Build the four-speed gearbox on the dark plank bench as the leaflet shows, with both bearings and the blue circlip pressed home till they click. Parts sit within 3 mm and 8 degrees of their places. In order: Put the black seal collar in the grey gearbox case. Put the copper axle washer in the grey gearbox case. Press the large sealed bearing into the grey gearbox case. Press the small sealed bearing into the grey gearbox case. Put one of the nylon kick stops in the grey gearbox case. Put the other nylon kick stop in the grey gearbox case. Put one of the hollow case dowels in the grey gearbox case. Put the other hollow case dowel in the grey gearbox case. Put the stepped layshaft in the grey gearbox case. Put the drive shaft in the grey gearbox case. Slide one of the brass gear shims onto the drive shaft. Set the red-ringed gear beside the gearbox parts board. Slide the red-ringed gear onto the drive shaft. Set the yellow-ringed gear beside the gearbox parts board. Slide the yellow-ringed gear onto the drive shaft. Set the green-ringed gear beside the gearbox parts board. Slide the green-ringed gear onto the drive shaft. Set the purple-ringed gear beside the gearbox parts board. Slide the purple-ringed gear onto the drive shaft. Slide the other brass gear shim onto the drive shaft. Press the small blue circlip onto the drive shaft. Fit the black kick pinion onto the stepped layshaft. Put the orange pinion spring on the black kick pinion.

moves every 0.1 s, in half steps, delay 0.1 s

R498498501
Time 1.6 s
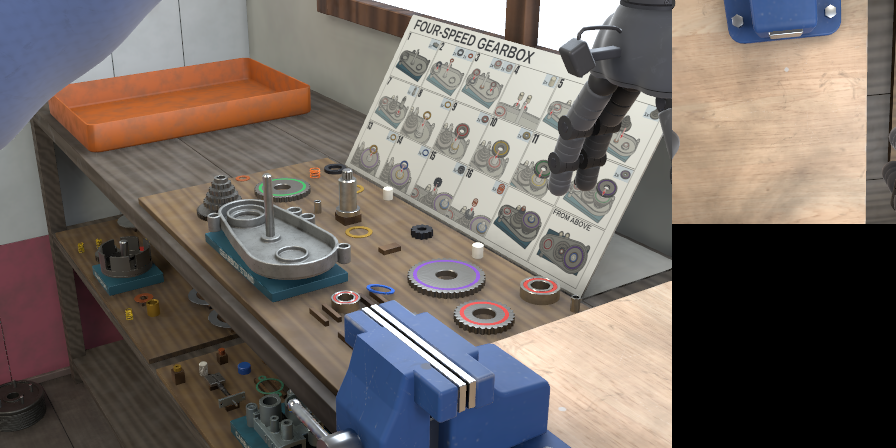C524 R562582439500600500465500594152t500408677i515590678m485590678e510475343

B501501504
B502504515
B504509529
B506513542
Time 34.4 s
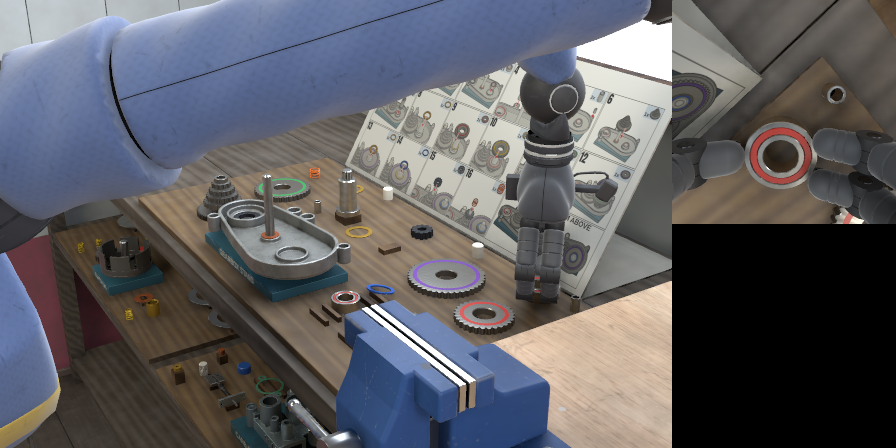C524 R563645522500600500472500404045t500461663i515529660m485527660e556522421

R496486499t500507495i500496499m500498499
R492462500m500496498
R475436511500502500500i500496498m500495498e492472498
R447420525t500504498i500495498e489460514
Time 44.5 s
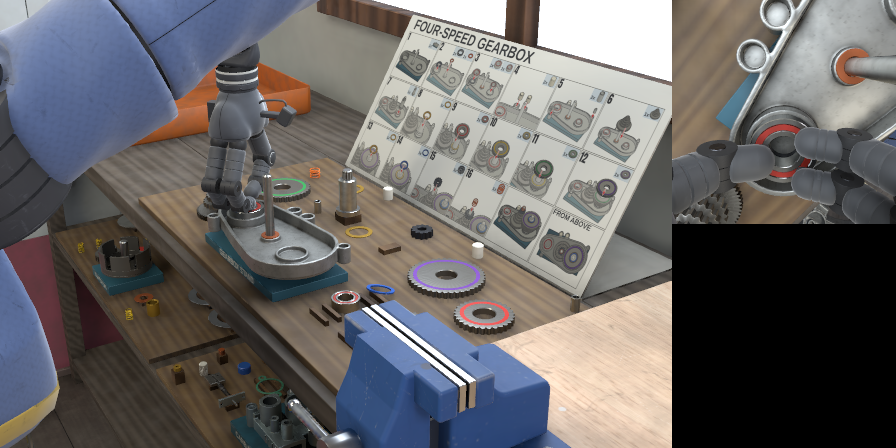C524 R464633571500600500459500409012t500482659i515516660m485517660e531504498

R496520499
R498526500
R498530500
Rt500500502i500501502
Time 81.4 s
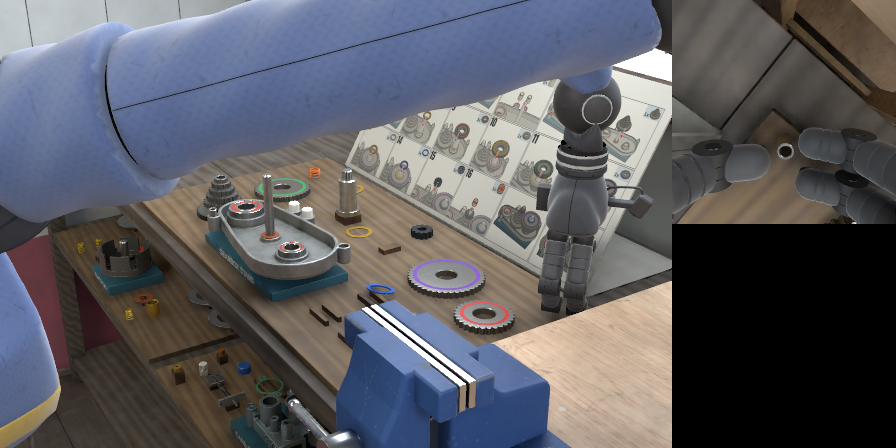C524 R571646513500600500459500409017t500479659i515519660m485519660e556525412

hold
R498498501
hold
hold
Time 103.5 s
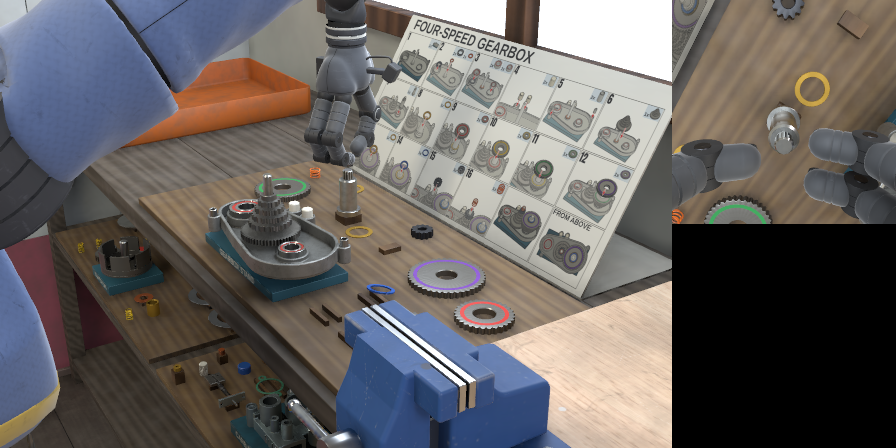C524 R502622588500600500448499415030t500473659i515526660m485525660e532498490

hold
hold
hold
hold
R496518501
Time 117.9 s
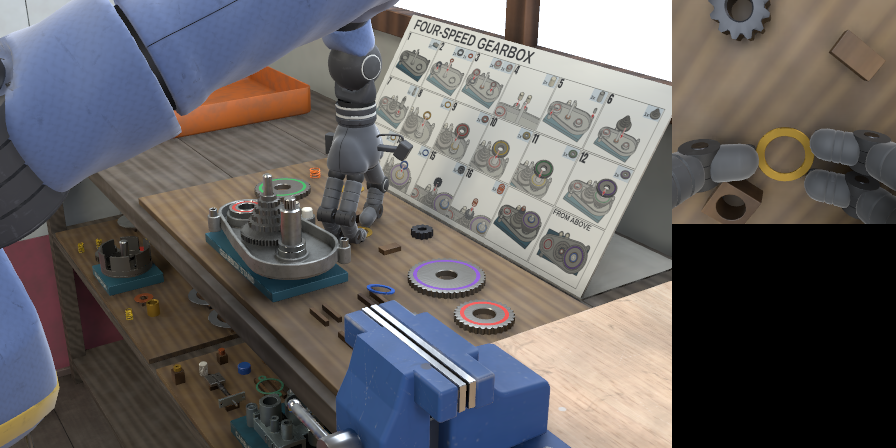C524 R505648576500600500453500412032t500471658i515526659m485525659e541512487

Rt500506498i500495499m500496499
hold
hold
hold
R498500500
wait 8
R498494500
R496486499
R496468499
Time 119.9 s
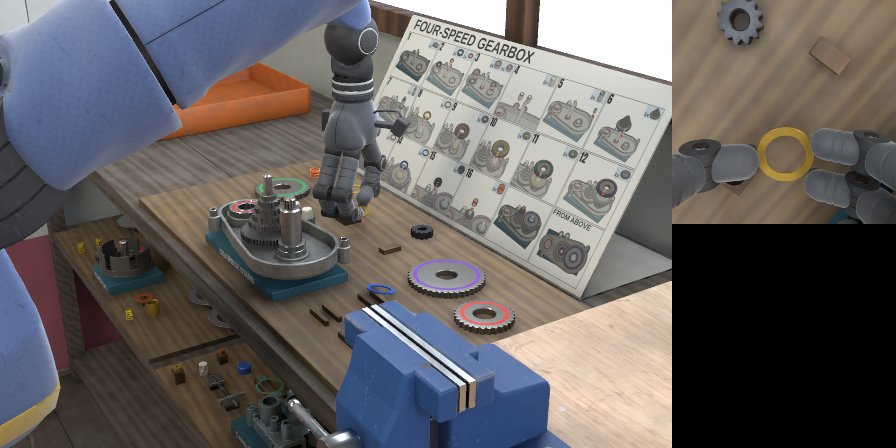C524 R504636574500600501452501412032t500472658i515526660m485526659e540506483

R450420425498508501500
R442434415498510501500
R438442412498510501500e502468437
R437448409498508501500e500468438
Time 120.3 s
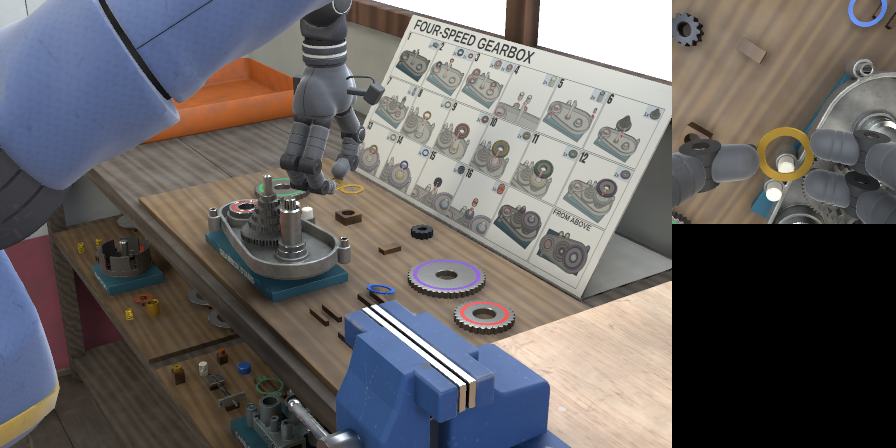C524 R493620557500600501447501415032t500472658i515526660m485526659e541497469

R440456412498508501500e499476442
R453488429498506501500e505494462
R466514451498504501500e508510485
R481518477e508514500
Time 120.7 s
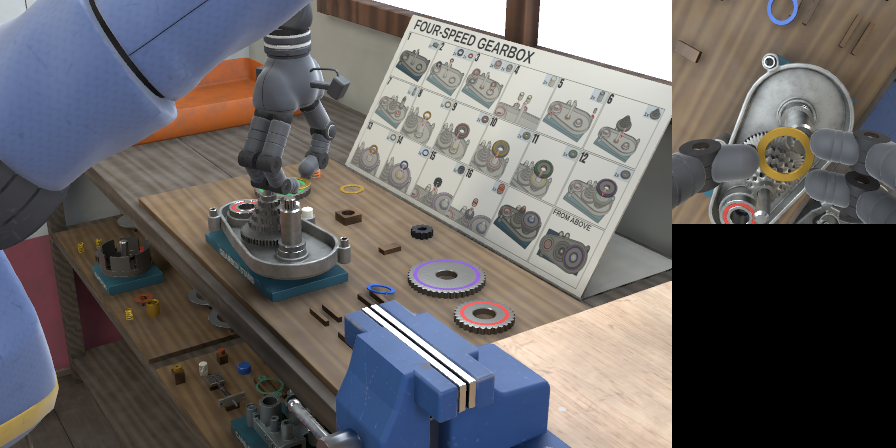C524 R483614541501600502443502418032t500472658i515526660m485526659e540491457

hold
hold
hold
hold
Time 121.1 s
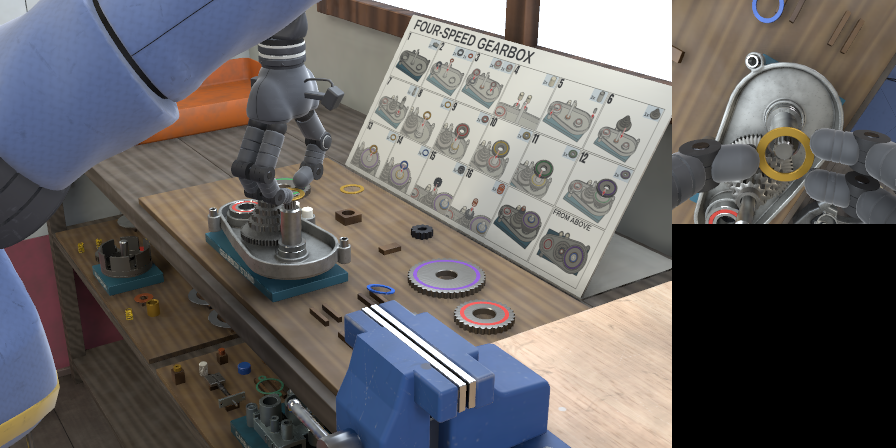C524 R482616539500600501442500418032t500472658i515526660m485526659e541492458

hold
R500512500
R500524502
R498528501
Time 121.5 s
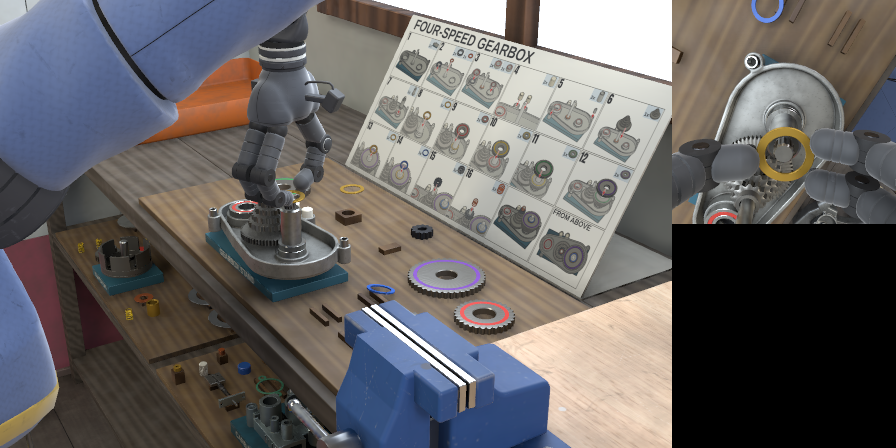C524 R482618539500600500442500418032t500472658i515526660m485526659e541493458

R496524501
R496534499
R497548497
R498554500e510532521
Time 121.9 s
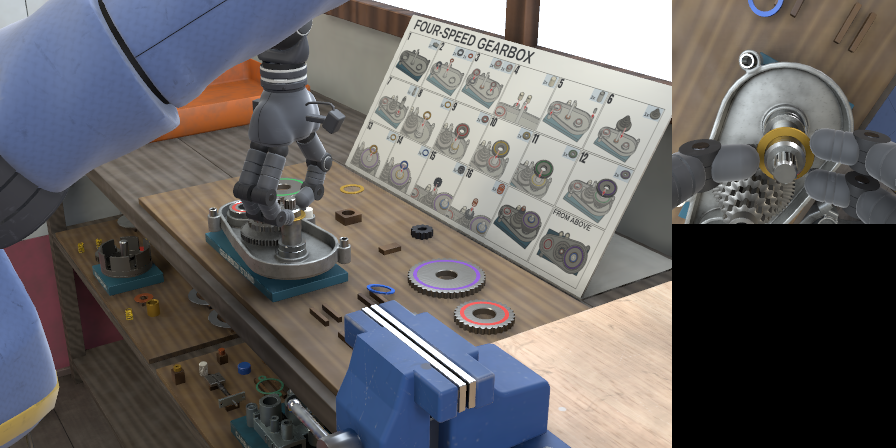C524 R482626540500600500442500418032t500472658i515526660m485526659e543497461

R498546500
R498526500
hold
Rt500503499
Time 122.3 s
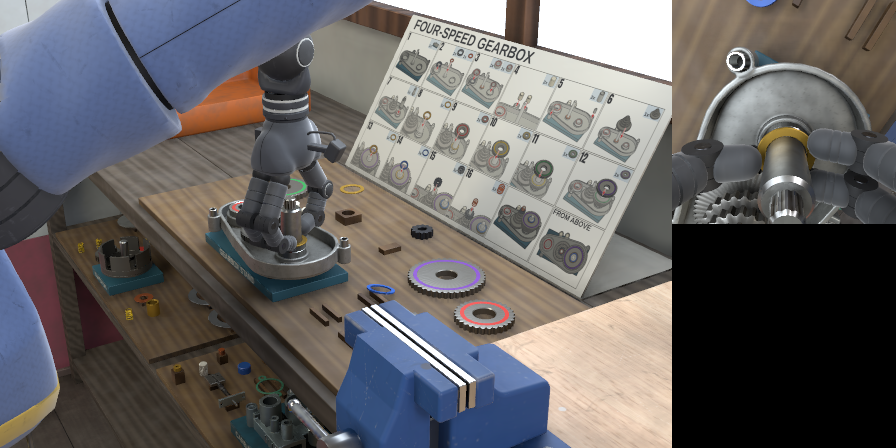C524 R482634540500600500442500418028t500474657i515525659m485524659e545502465

Rt500501500i500498500m500498500
hold
Rm500499500
Ri500499500
Rt500500499i500500499m500500499
Rt500498500i500502500m500502500
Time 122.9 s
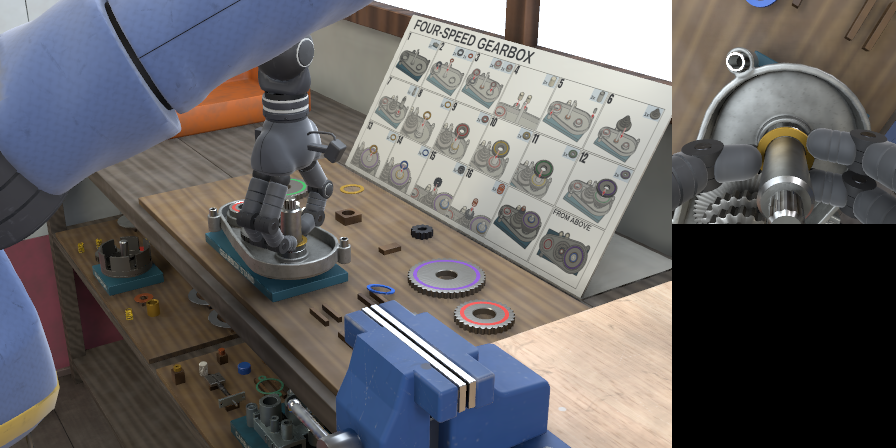C524 R482634540500600500442500418028t500473658i515524659m485524659e545502465

Rt500497500i500503500m500503500
Rt500496500i500504500m500504500
Ri500503500
Rm500503500
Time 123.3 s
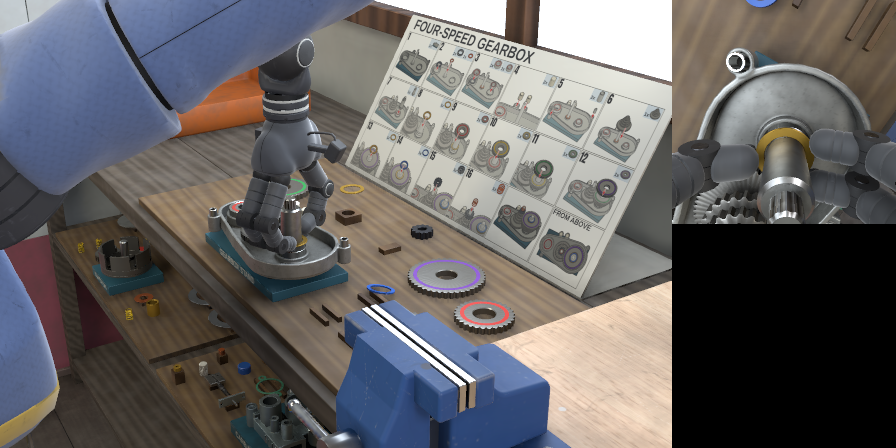C524 R482634540500600500442500418033t500471658i515527659m485526659e545502465

Rt500499501i500501501m500502501
R496482499i500501501
R496454499m500501501
R502422499
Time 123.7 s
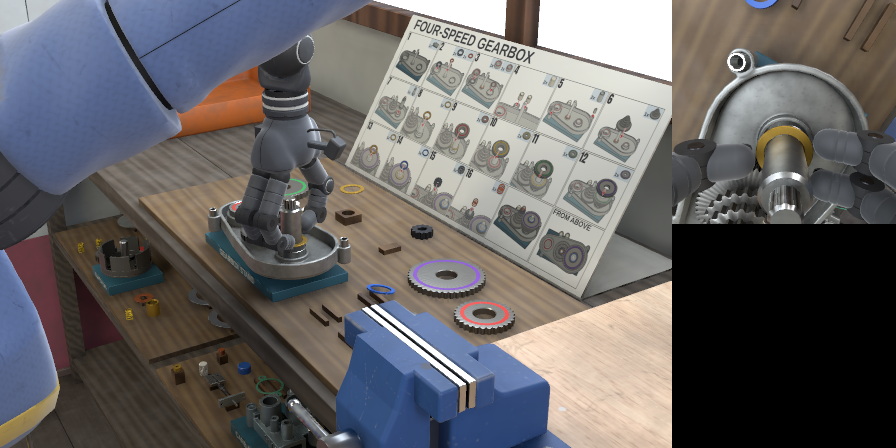C524 R482632539500600500442500418038t500469658i515529660m485529660e545502464

R511396496e482446446
R537402484498498500500
R575434470498494500500
R605476457498492500500
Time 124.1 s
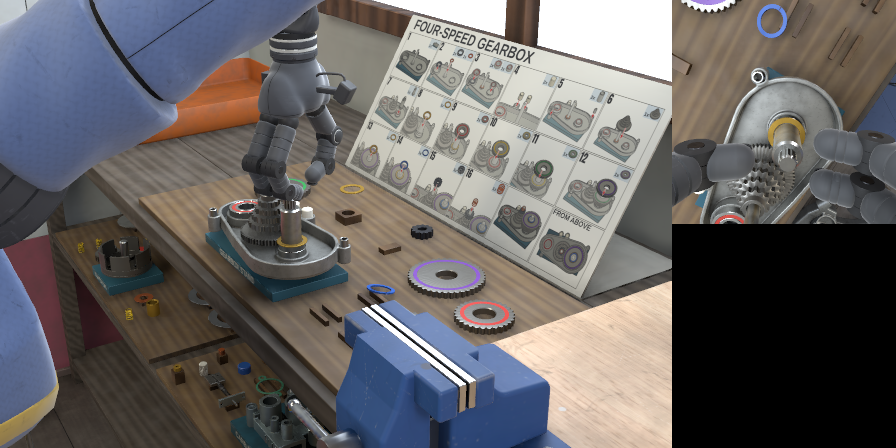C524 R487613537500600501443501418038t500469659i515529660m485529660e542492453

R615512447498492500500e529538400
R610532441498492500500e528546406
R603542436499490498500e528554408
R598546431501490496500e522556405
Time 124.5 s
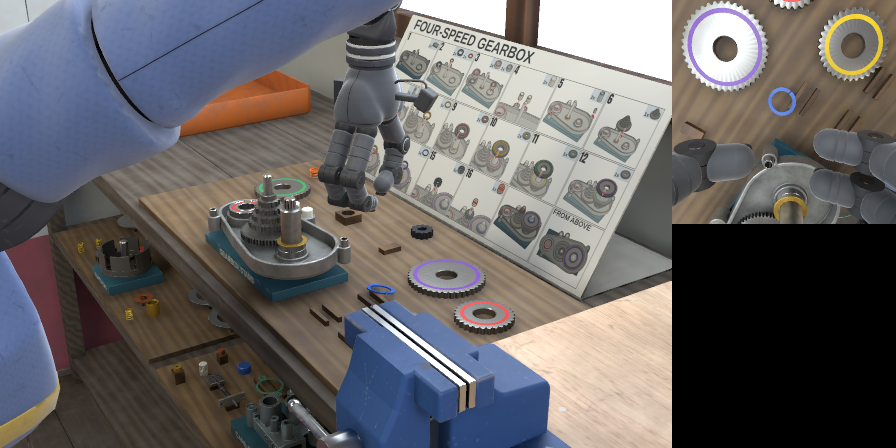C524 R511616526499600500449499414038t500469659i515529660m485529660e548498432

R595548426501490496500
R590550420499490498500
R585556417499490498500e511568410
R568564430499492498500e507560426
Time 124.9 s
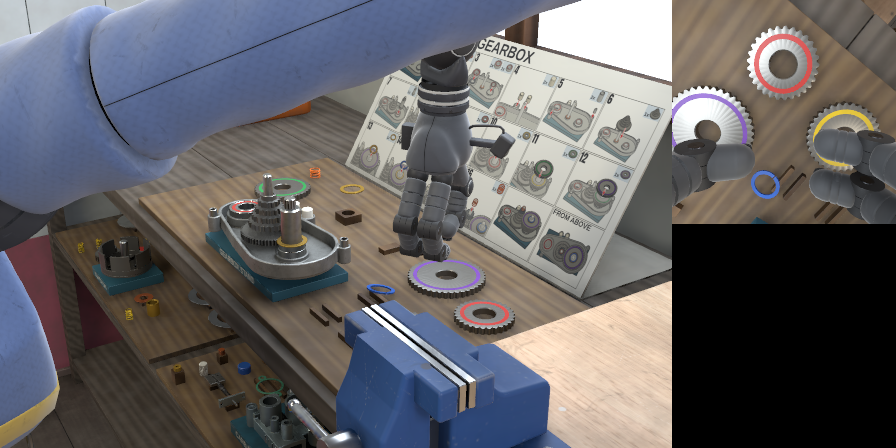C524 R531626511499600501455500411038t500469659i515529660m485529660e552511411

R545572449499494498500e509554453
R523558471499496496500
R509528488
hold
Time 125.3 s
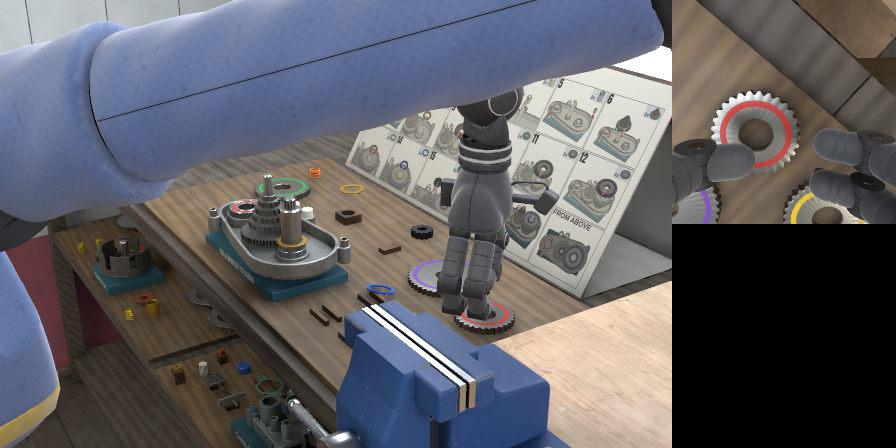C524 R540639501499600500459500409038t500469659i515529660m485529660e553521400

hold
R496498499
hold
R498500500t500505500i500496500m500496500
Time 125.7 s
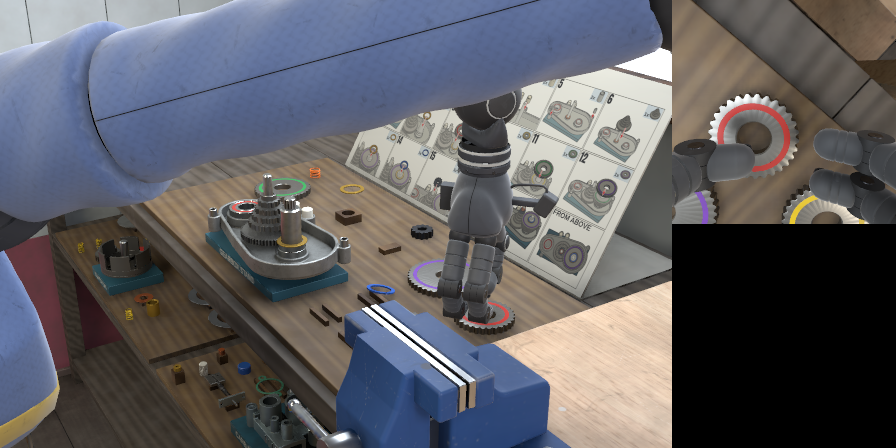C524 R540639501500600500459500409038t500469659i515529660m485529660e553522400

R498506500t500506500i500495500m500495500
R498516500
R498520500t500503500i500495500m500495500
R498522500t500502500i500496500m500496500
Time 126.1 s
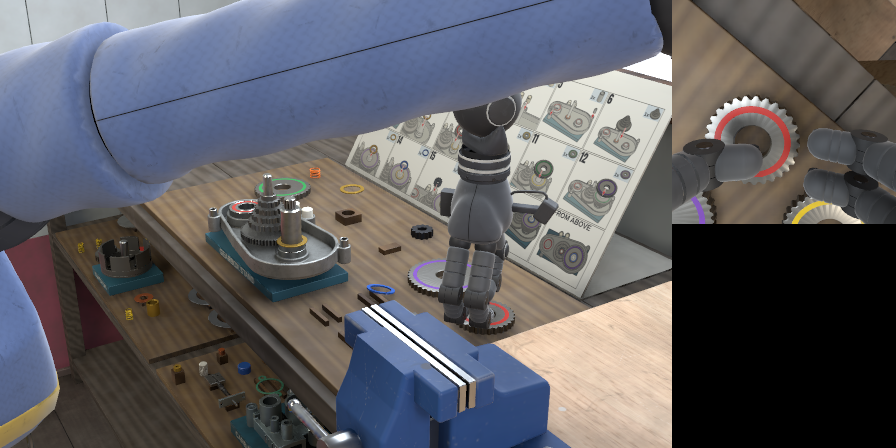C524 R540642501500600500459500409028t500474659i515525660m485525660e554523400

R498520500500500500500t500502500
R498518500t500498500i500499500m500500501
R498512500t500501499i500498499m500498499
Rt500502500i500499500m500499500
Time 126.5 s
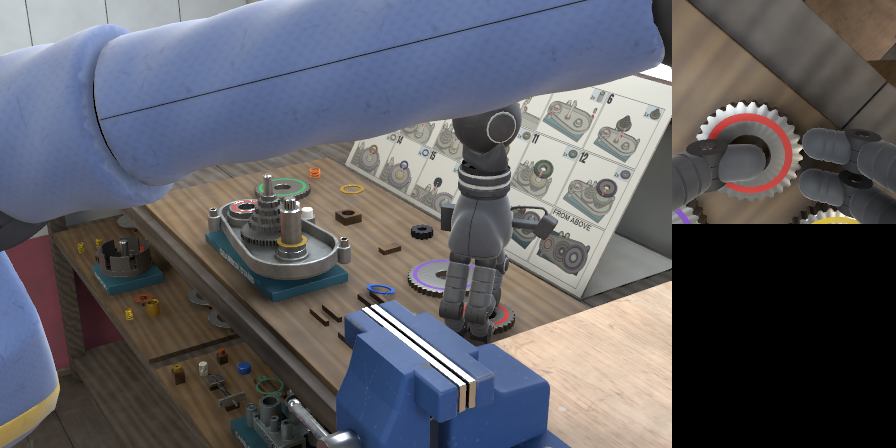C524 R540646501500600500459500409023t500476658i515521660m485522660e555525401

Rt500501500m500498499
Rt500503499i500497499m500497499
Rt500506498i500494498m500494498
Rt500511496i500490496m500490496
Rt500517492i500486493m500486493
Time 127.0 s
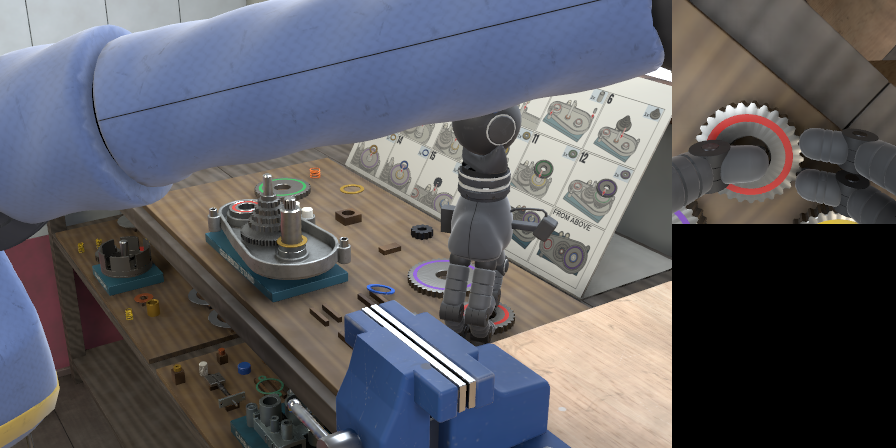C524 R540647501500600501459501409019t500478657i515519659m485519659e555526401

Rt500517491i500486493m500485493
Rt500518490i500485492m500484492
Ri500484492
R496496499
R496472501e495484497
R491446510
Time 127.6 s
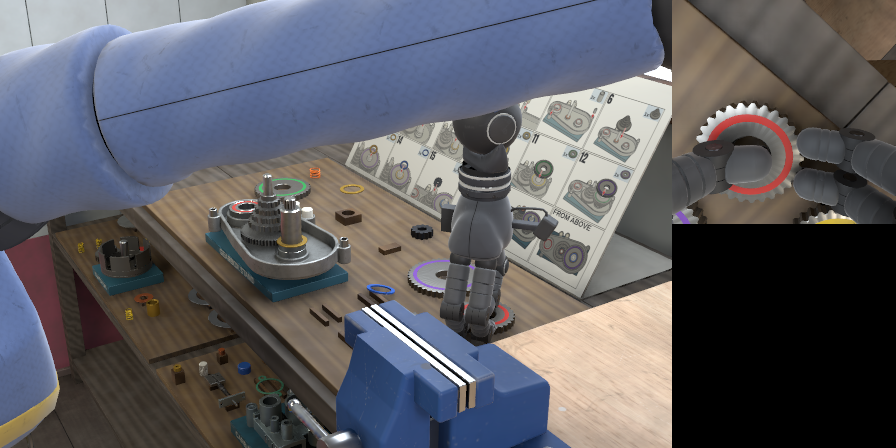C524 R540646501500600500459500409015t500480657i515518660m485518660e555525401

R476426542500494500500
R460422577500488500500
R448438607498486500500t500520486i500487493m500486493e496438612
R443460620500484500500e492444630
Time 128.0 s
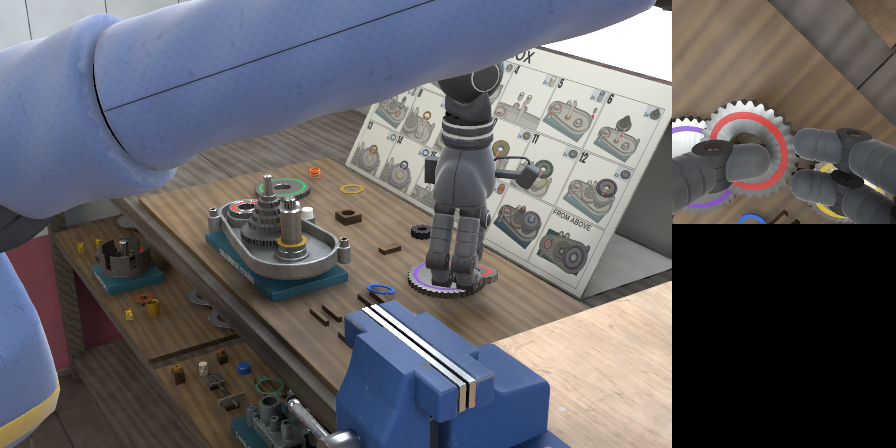C524 R535632513500600500464500407014t500479660i515515659m485516659e553516409

R441472622500484500500e490456631
R439472621502482500500e485466626
R439472621502482500500e479470625
R438472623502482500500e473474623
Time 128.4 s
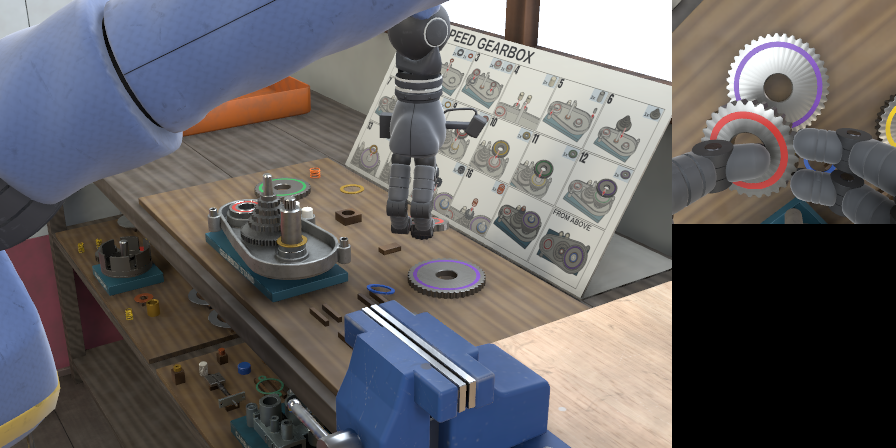C524 R523627538500600499476499403014t500479660i515515659m485516659e550505438

R438474623502482500500t500521484i500488494m500488494e469478622
R438480623502482500500e466486619
R441496622504484501500e464498619
R444518616504484501500e465512617
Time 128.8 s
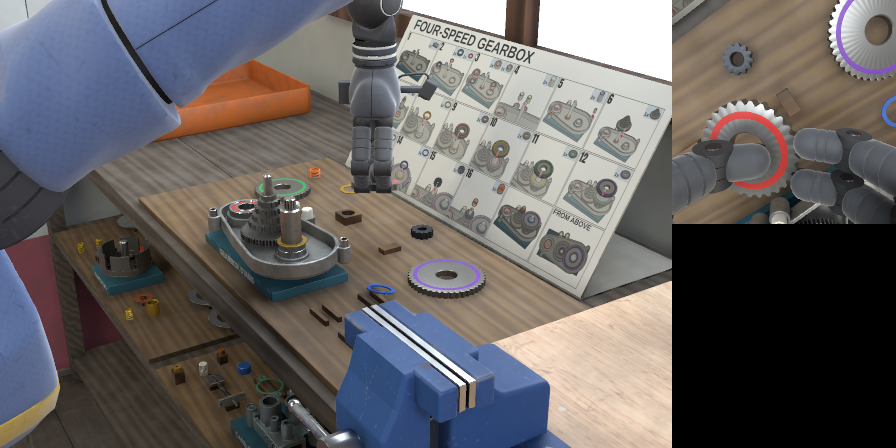C524 R510623564500600499488499401014t500479660i515516659m485516659e543499466

R454554590502488499500
R469582561502490499500
R485582527
R497562505
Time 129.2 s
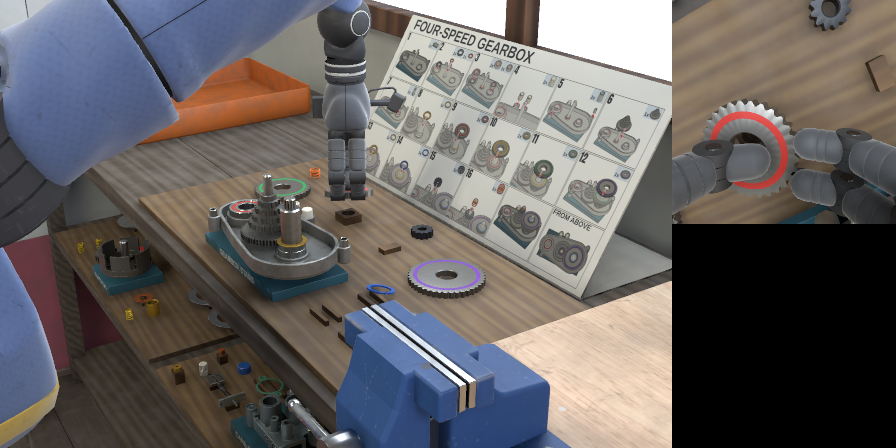C524 R502636582500600498497498400014t500479660i515515659m485516659e536504489

R499532496
hold
hold
hold
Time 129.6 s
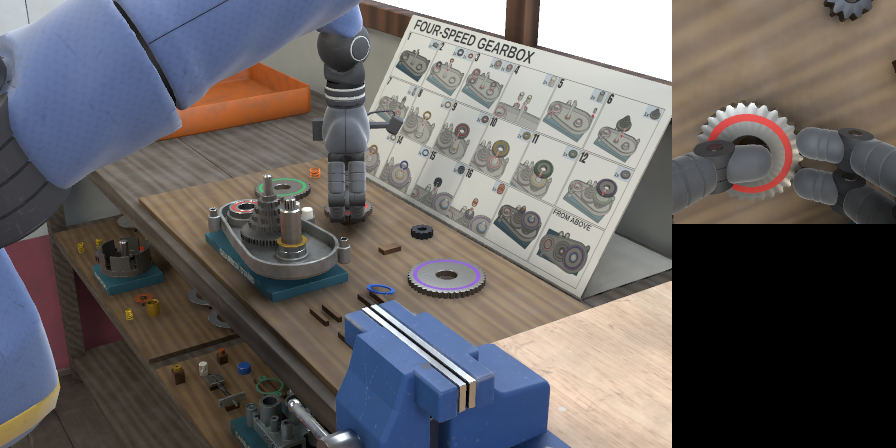C524 R502642582500600500497500400015t500480658i515517660m485518660e538510491

R498498500t500515491i500489495m500489495
Rt500505497i500496498m500496498
R498498500t500499500i500501500m500501500
Rt500497500i500502500m500502500
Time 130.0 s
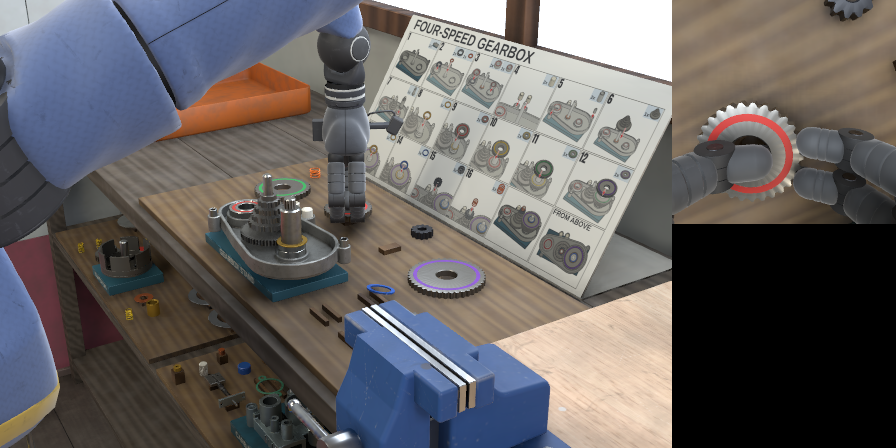C524 R502642582500600500497500400015t500480658i515517661m485518661e538510491

Rt500496500i500504500m500504500
Rt500495500i500504500m500504500
Rt500497500
Rt500499500
R498494500500502500500t500501500
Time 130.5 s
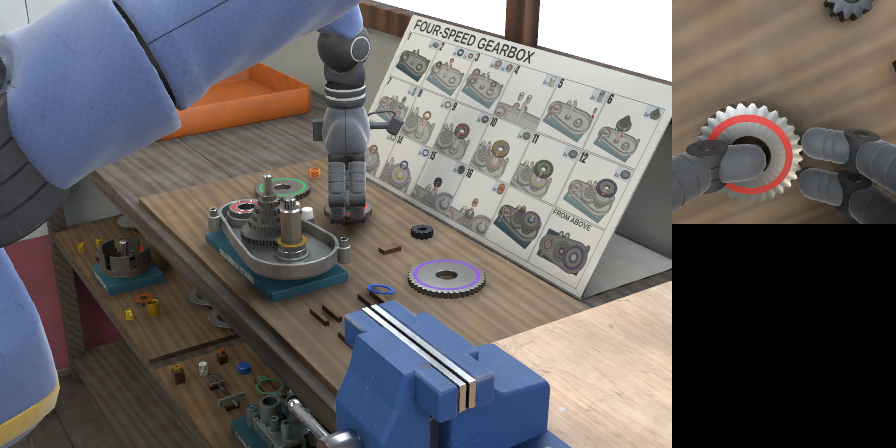C524 R502642582500600500497500400023t500476658i515521661m485522661e538510491

R497476503500508500500e497490497
R498458510500518500500e493482496
R498460526500532500500e491492510
R497476538500540500500e492510525
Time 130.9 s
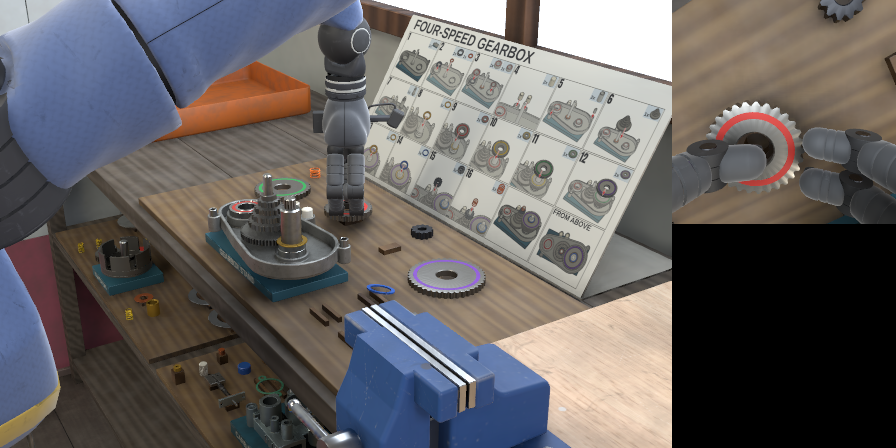C524 R502638583500600500491500400023t500477658i515522661m485522661e537507491

R497490530500528500500e493510521
R497496512500512500500
hold
hold
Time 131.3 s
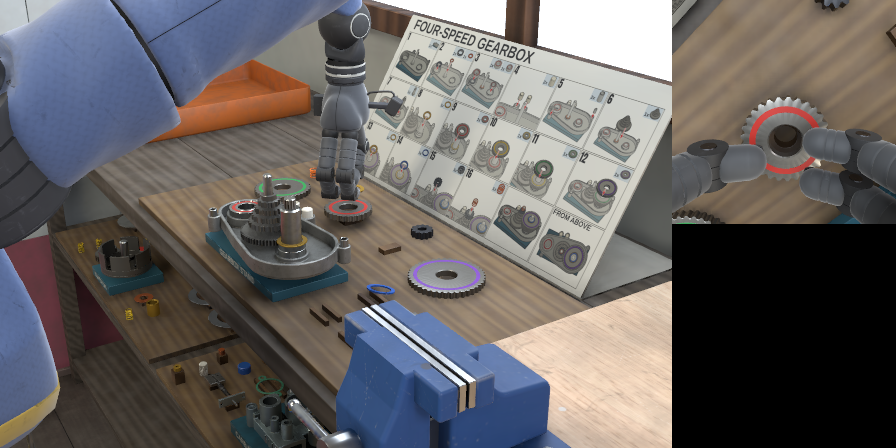C524 R502635589500600500471500404023t500477658i515522661m485522661e535508494

hold
hold
R498498500t500492500i500508499m500508499
Rt500486504i500517505m500516505
Rt500482512i500519515m500519515
